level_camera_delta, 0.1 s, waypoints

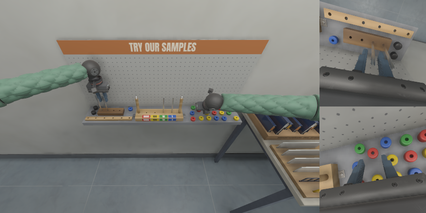R 272 610 603, 0 82 57, 100 0 0, 42. L -351 537 611, 0 100 0, -100 0 -1, 26. Base. Head 0 44. Camera 660, 0 70 72, 100 0 0

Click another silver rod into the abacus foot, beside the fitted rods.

R500500500500499500500 L500500500500500500474 B500501500 E501500
